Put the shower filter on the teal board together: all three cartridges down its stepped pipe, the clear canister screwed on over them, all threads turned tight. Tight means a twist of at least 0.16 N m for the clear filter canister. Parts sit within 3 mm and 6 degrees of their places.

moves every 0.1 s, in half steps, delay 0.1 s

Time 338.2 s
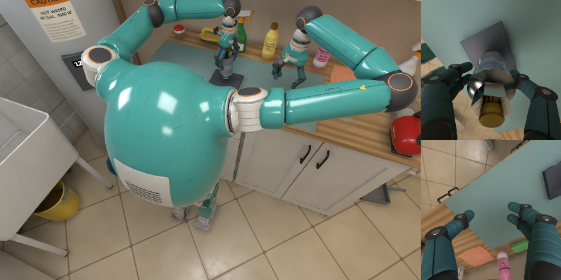C556 R572644417501600506436496576058t500462645i512537647m488537647e604593348 L518659466498600501561500579062t500541646i512461647m488461647e445608473

L500498500500396500500
L500498500500396500500
L500500500501396502500
L500500500501396502500
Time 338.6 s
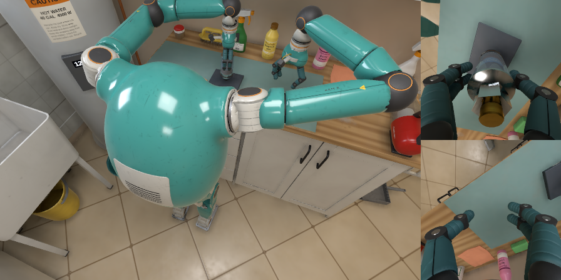C556 R572644417501600506436496576058t500462645i512537647m488537647e604593348 L518659466498600501479499598062t500541646i512461647m488461647e445608473

L500500500503396501500e500494500
L500500500502396499500
L500500500502396499500
L500500500500396500500
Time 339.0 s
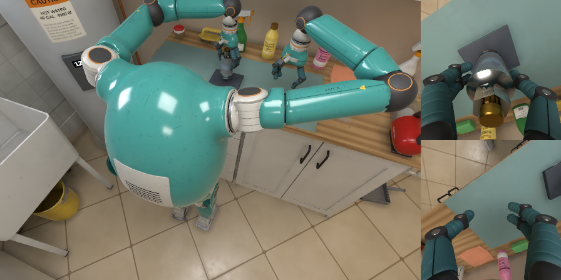C556 R572644417501600506436496576058t500462645i512537647m488537647e604593348 L519659466498600501417498555062t500541646i512461647m488461647e445608473

L500500500500396500500
L500500500500398500500e500492500
L500500500503396501500
L500498500503396501500
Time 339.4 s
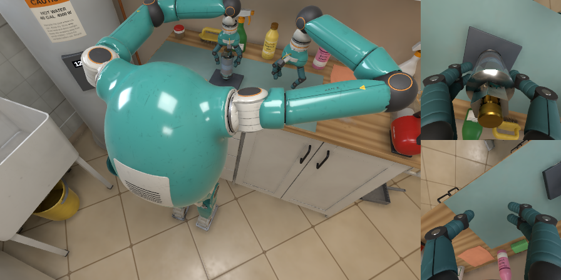C556 R572644417501600506436496576058t500462645i512537647m488537647e604593348 L519659466498600501402498481062t500541646i512461647m488461647e445607473

L500500500500398500500
L500500500500396500500
L500502500502396499500
L500500500502396499500e497494499
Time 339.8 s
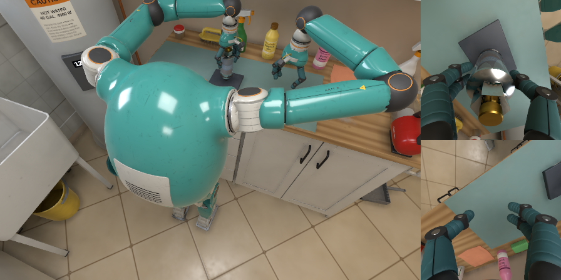C556 R572644417501600506436496576058t500462645i512537647m488537647e604593348 L519659466498600501435499424062t500541646i512461647m488461647e445607473

L498500501500396500500
L498498501500422500500
L500502500500464500500
hold
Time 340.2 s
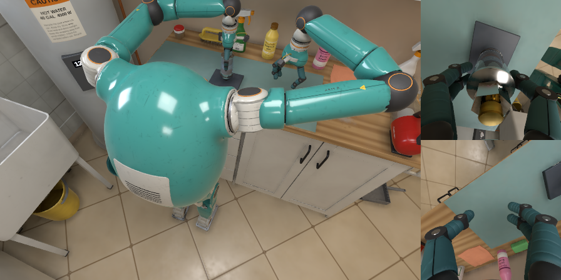C556 R572644417501600506436496576058t500462645i512537647m488537647e604593348 L518659466498600500493500400062t500541646i512461647m488461647e445606473

hold
Lt500499500i500501500m500501500
Lt500495500i500505500m500505500
hold
Lt500495500i500505500m500505500
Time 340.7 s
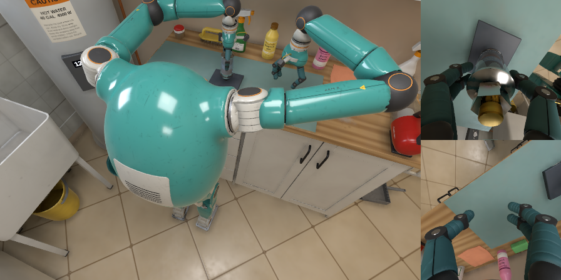C556 R572644417501600506436496576058t500462645i512537647m488537647e604593348 L518659466498600501493500400056t500537646i512464647m488464647e445606473

Lt500499500i500505500m500505500
Li500501500m500505500
Lt500491499i500506499m500506499
Lt500477494i500516496m500516496
Lt500465487i500526492m500525492
L500500500500528500500t500464486i500528492m500527492
L500500500500574500500t500464485i500529491m500528491
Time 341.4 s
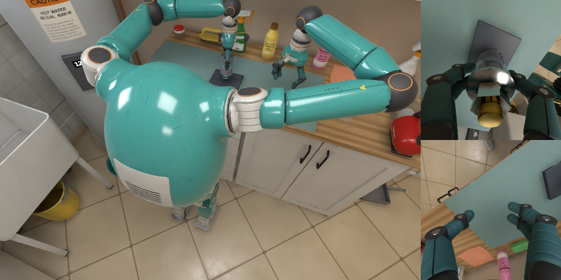C556 R572644417501600506436496576058t500462645i512537647m488537647e604593348 L518660466498600501485500401050t500534645i512467646m488468647e445607473

L500500500500604500500t500464486
L500500500498612501500e500498500
L500498500498612501500
L500500500498612501500
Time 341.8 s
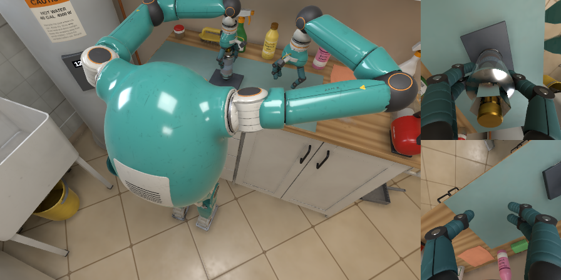C556 R572644417501600506436496576058t500462645i512537647m488537647e604593348 L518660466498600501419499441049t500534645i512467646m488468646e445607473

L500500500497612499500
L499500498498612501500e500498500
L499500498498614501500
L499500498498614501500
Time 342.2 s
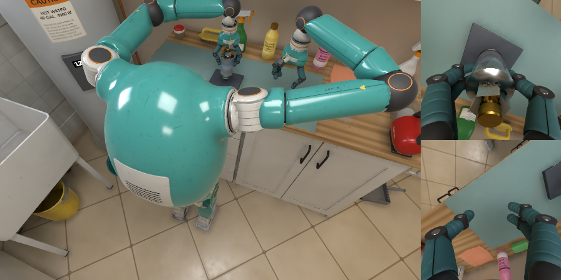C556 R572644417501600506436496576058t500462645i512537647m488537647e604593348 L519660466499600501402499520049t500534645i512467646m488467646e445607473

L499500498498612501500
L498500497499612503500
L498500497499614503500e502496499
L498500497498614501500
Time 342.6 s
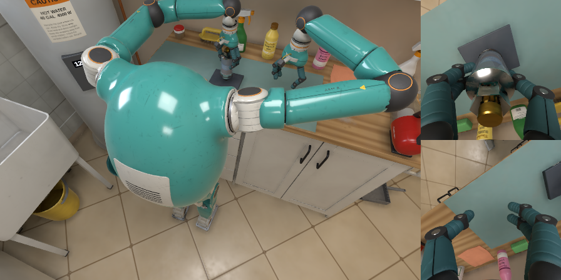C556 R572644417501600506436496576058t500462645i512537647m488537647e604593348 L519660466499600501450499587049t500534645i512467646m488468646e445608473

L496500498498612501500
L496500498500614500500
L496500498500612500500e500496500
L494500499499612503500
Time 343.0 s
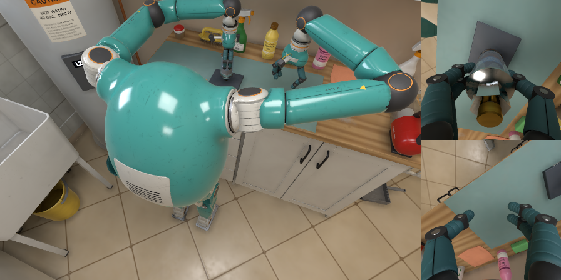C556 R572644417501600506436496576058t500462645i512537647m488537647e604593348 L519660466499600501540500592049t500534645i512467646m488468646e445608473

L494500499499612503500
L494500499498614501500
L496500501500612500500
L496500501500612500500e498496501
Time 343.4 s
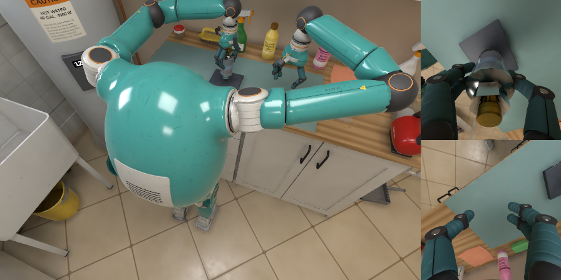C556 R572644417501600506436496576058t500462645i512537647m488537647e604593348 L519660466499600501591501542049t500534645i512467646m488468646e445609473

L496500501498584501500
L494498502499538503500
hold
hold
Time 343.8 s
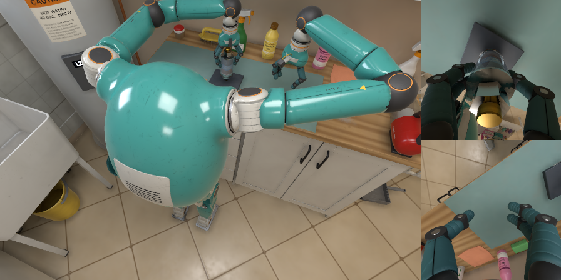C556 R572644417501600506436496576058t500462645i512537647m488537647e604593348 L519660466498600501600502504049t500534645i512467646m488468646e445609473

L498500501500500500500
hold
hold
hold
L500500500500500500500
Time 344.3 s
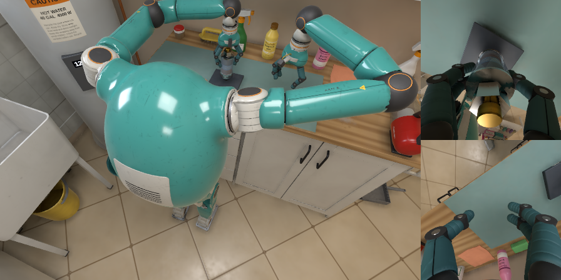C556 R572644417501600506436496576058t500462645i512537647m488537647e604593348 L519660466499600500600501504049t500534645i512467646m488468646e445609473

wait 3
Lt500468489i500526493m500526493
Lt500485497i500512498m500512498
Lt500501500i500499500m500499500
Lt500502500i500498500m500498500
Lt500502500i500497500m500497500
Lt500503500i500497500m500497500
Lt500504500i500496500m500495500
Lm500496500
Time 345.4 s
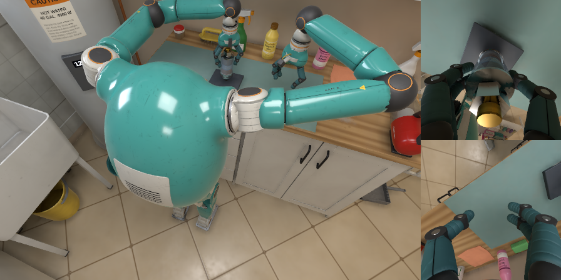C556 R572644417501600506436496576058t500462645i512537647m488537647e604593348 L519660466499600500600501504059t500539645i512462646m488463647e445609473

Li500498500
Lm500499500
L500500500500498500500
L498500501501468502500
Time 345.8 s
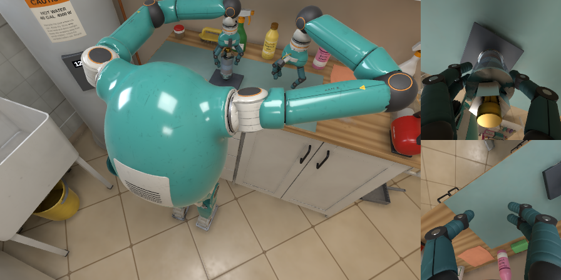C556 R572644417501600506436496576058t500462645i512537647m488537647e604593348 L519660466499600500600501507063t500540645i512461646m488461647e445609473

L497498502501424502500
L497498502503400501500
L498500501503394501500
L500500500500394500500e498496501
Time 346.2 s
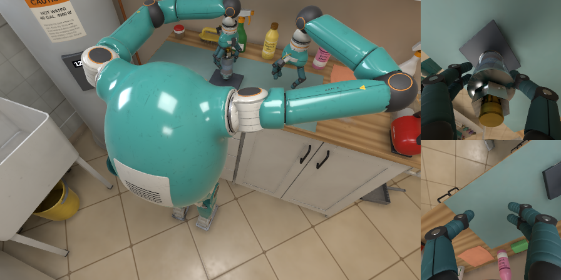C556 R572644417501600506436496576058t500462645i512537647m488537647e604593348 L518660466498600501576501565063t500540645i512461646m488461647e445609473

L500500500500394500500
L500500500502394499500
L500500500502394499500
L500500500500394500500
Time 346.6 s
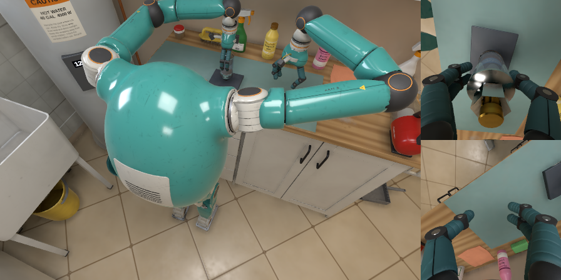C556 R572644417501600506436496576058t500462645i512537647m488537647e604593348 L518660466499600501508499600063t500540645i512461646m488461647e445609473

L500500500501392502500e502494499
L500500500501394502500
L500498500502394499500
L500500500502394499500
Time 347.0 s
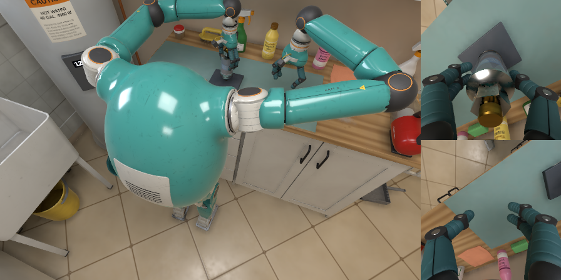C556 R572644417501600506436496576058t500462645i512537647m488537647e604593348 L518660466498600501435498576063t500540645i512461646m488461647e445608473

L500500500500394500500
L500500500500394500500e499494498
L500500500500392500500
L500498500502394499500
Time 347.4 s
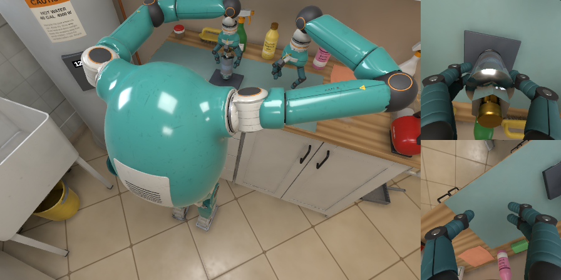C556 R572643417501600506436496576058t500462645i512537647m488537647e604592348 L518660466498600501400498507063t500540645i512461646m488461647e445607473

L499502498500394500500
L500500500500392500500
L500500500501394502500e500494500
L500500500503394501500
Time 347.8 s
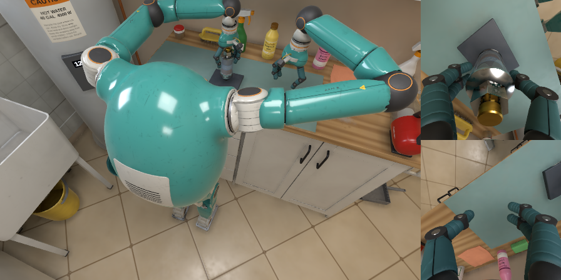C556 R572644417501600506436496576058t500462645i512537647m488537647e604593348 L518660466498600500425499433063t500540645i512461646m488461647e445608473

L500500500502396499500
L500500500500426500500
L500500500500466500500
L500500500
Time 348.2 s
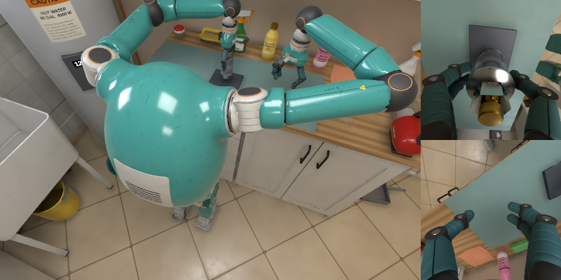C556 R572644417501600506436496576058t500462645i512537647m488537647e604593348 L518660466498600501470500405063t500540645i512461646m488461647e445607473

hold
Lt500498500i500502500m500502500
Lt500495500i500505500m500505500
hold
Lt500495500i500505500m500505500
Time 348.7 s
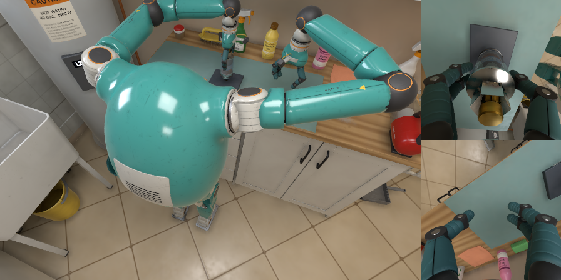C556 R572644417501600506436496576058t500462645i512537647m488537647e604593348 L518660466498600501470500405055t500537645i512464647m488465647e445607473

Lt500500501i500505500m500505500
Lt500501500i500500501m500505500
Lt500497500i500502500m500502500
Lt500482496i500512498m500511498
Lt500469490i500523494m500521494
Lt500464486i500528491m500527491
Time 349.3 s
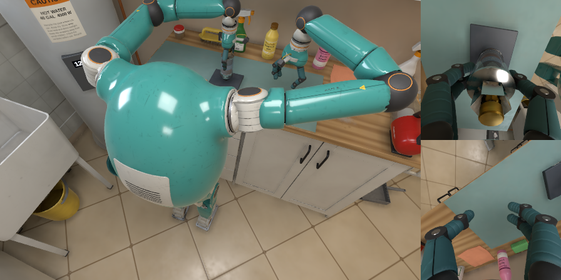C556 R572644417501600506436496576058t500462645i512537647m488537647e604593348 L518660466498600501470500405050t500534645i512466647m488467647e445607473

L500500500500502500500
L500500500500532500500t500464486i500529491m500528491
L500498500500574500500
L500500500498600501500e500496500
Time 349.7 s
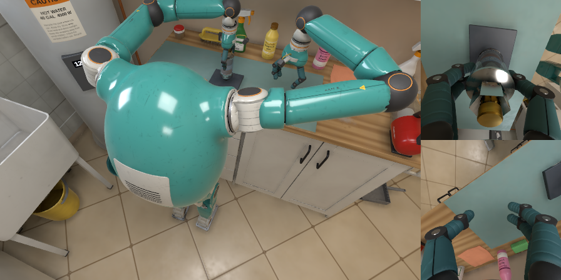C556 R572644417501600506436496576058t500462645i512537647m488537647e604593348 L518660466498600501455500411049t500534645i512467646m488468646e445608473

L500500500498608501500
L500500500498608501500
L499500498498608501500
L499500498498608501500
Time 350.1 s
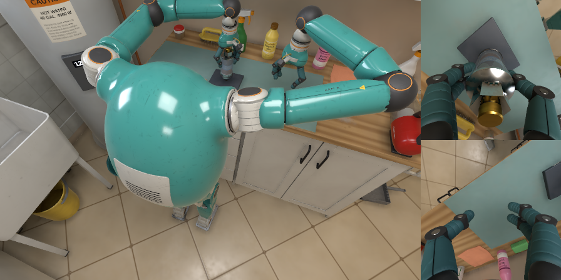C556 R572644417501600506436496576058t500462645i512537647m488537647e604593348 L518660466498600501405499470049t500533645i512466646m488468646e445608473

L499500498498608501500e500498500
L498500497498610501500
L498500497498610501500
L498500497498608501500
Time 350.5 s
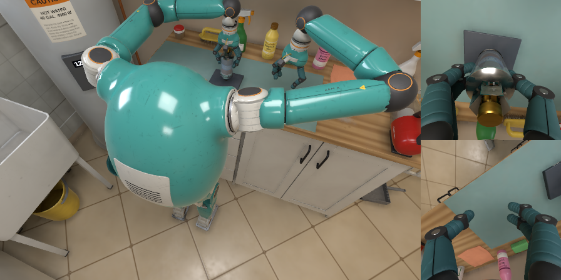C556 R572644417501600506436496576058t500462645i512537647m488537647e604593348 L519660466499600501417499556049t500533645i512467646m488468646e445608473

L496500498498608501500e502496499
L496500498499608503500
L495500496499608503500
L493500497498608501500
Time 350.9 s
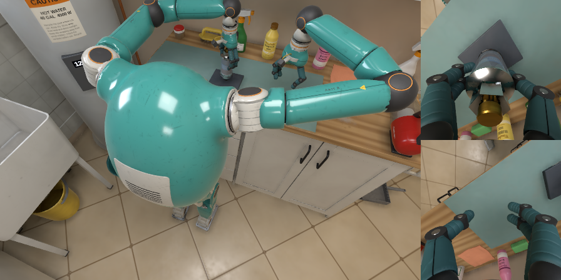C556 R572644417501600506436496576058t500462645i512537647m488537647e604593348 L519660466498600501483499599049t500534645i512467646m488468646e445608473

L494500499498608501500
L494500499500594500500
L493500500500570500500e497494499
L493500500499548503500
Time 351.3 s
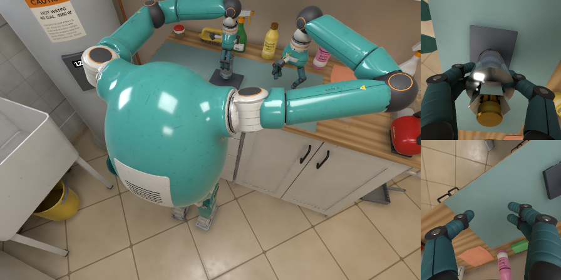C556 R572644417501600506436496576058t500462645i512537647m488537647e604593348 L519660466499600501548500588049t500534645i512467646m488468646e445609473

L493500500499534503500
L493500500500526500500
L494498502500524500500
L494498502499526503500
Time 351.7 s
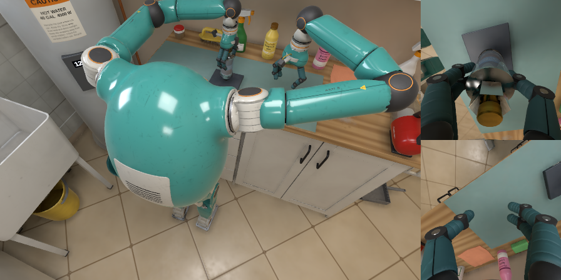C556 R572644417501600506436496576058t500462645i512537647m488537647e604593348 L519660466499600501565500576049t500534645i512467646m488468646e445609473

L494500502499526503500
L494500502501520502500
L494498502500512500500
L494498502498510501500
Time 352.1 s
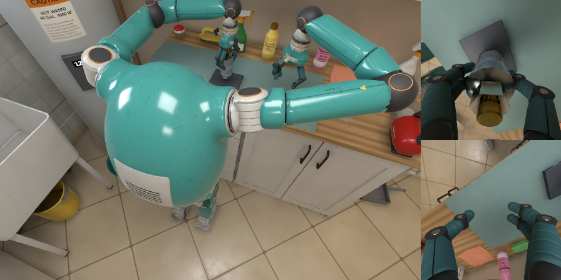C556 R572644417501600506436496576058t500462645i512537647m488537647e604592348 L519660466499600501576500565049t500534645i512467646m488468646e445609472

L494500502499510503500
L494500502501508502500
L498500501500496500500
hold
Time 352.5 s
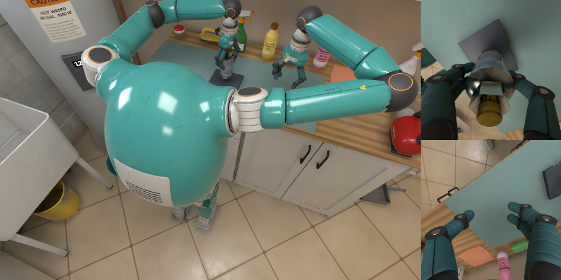C556 R572644417501600506436496576058t500462645i512537647m488537647e604592348 L519660466499600501580500560049t500534645i512467646m488468646e445609472

hold
L497500499500500500500
hold
Lt500479495i500517497m500516497
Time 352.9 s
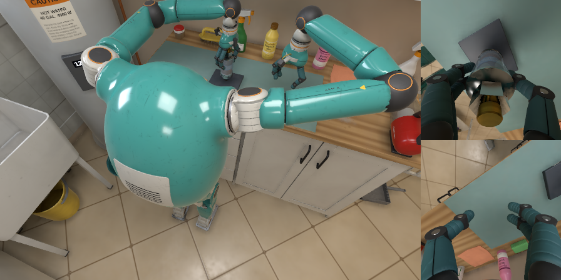C556 R572644417501600506436496576058t500462645i512537647m488537647e604592348 L519660466499600501579500562051t500535645i512466647m488468647e445609473

Lt500498500i500502500m500502500
Lt500501500i500499500m500499500
Lt500502500i500497500m500497500
Lt500502500i500496500m500496500
Lt500506500i500493500m500492500
Lt500509500i500492500m500491500
Lt500507500
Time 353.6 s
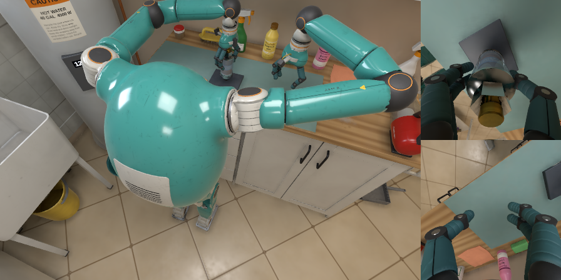C556 R572644417501600506436496576058t500462645i512537647m488537647e604593348 L519661466499600501578500562062t500540645i512461647m488461647e445609473

Lt500503500
hold
L501490502
L500472500
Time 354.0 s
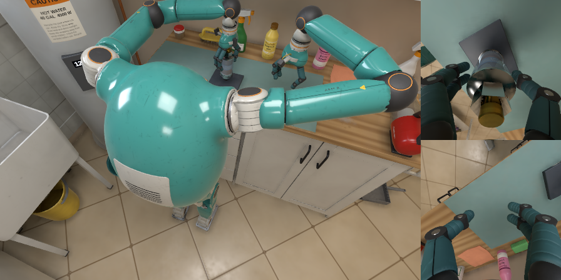C556 R572644417501600506436496576058t500462645i512537647m488537647e604593348 L519659466499600501578500562072t500545645i512456647m488457647e445609473

L500464493500502500500
L502468482500506500500
L502478466500514500500
L496484450500522500500
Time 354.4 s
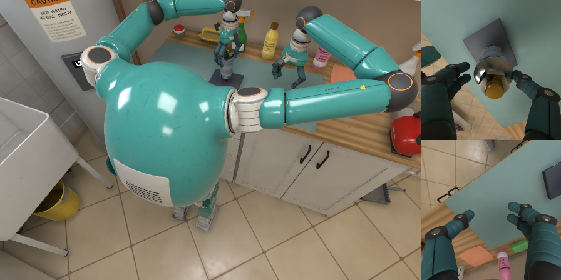C556 R572644417501600506436496576058t500462645i512537647m488537647e604592348 L519653462499600501581500558072t500545645i512456647m488456647e446606472

L491484446500524500500
L485482455500522500500
L477478468500522500500
L464470478500524500500e476478506
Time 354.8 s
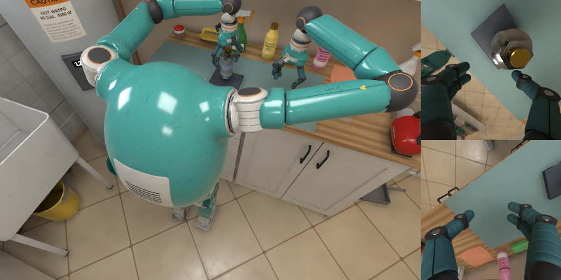C556 R572644417501600506436496576058t500462645i512537647m488537647e604592348 L515649452500600501591500541072t500545645i512456647m488456647e445604472

L452464488500528500500e459458510
L437460498498532501500e441456512
L425464506498536501500e433476515
L422468512500538500500e428490514
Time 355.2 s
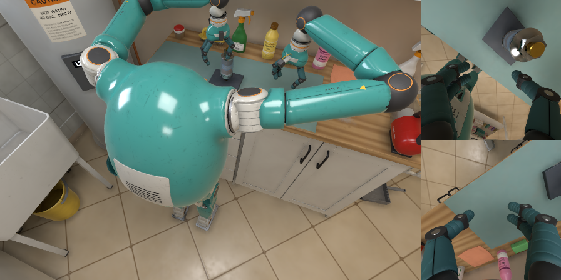C556 R572644417501600506436496576058t500462645i512537647m488537647e604592348 L501641452500600501599500517072t500545645i512456647m488456647e433596475

L422476515500536500500e427498512
L426478515498534501500e429496508
L436482515498530501500
L453484512501522502500
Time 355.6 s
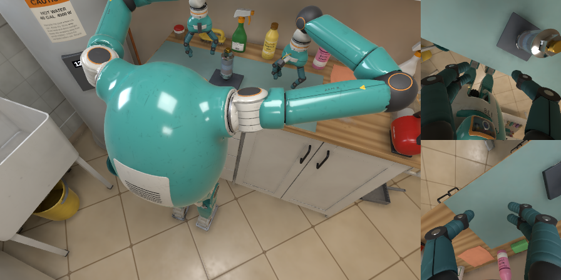C556 R572644417501600506436496576058t500462645i512537647m488537647e604593348 L487637455500600501600500495072t500545645i512456647m488456647e418596477

L473490506501512502500
L489496502
hold
L501500502500500500500
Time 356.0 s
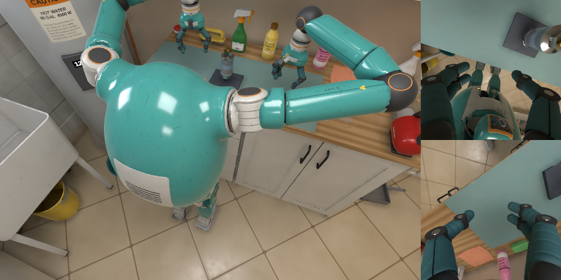C556 R572644417501600506436496576058t500462645i512537647m488537647e604593348 L483635455500600501599500490072t500545645i512456647m488456647e414596477

hold
hold
hold
hold
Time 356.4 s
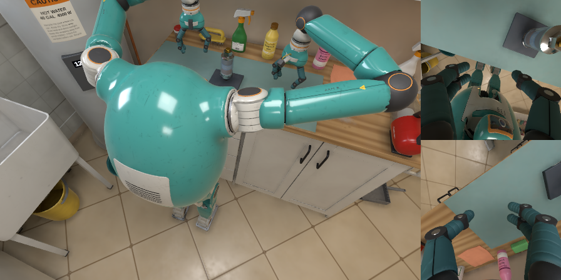C556 R572644417501600506436496576058t500462645i512537647m488537647e604593348 L484635455500600501599500490072t500545645i512456647m488456647e414596477

hold
hold
hold
hold
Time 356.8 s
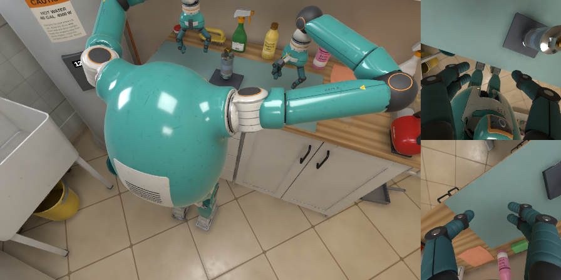C556 R572644417501600506436496576058t500462645i512537647m488537647e604593348 L484635455500600501599500490072t500545645i512456647m488456647e414596477

done
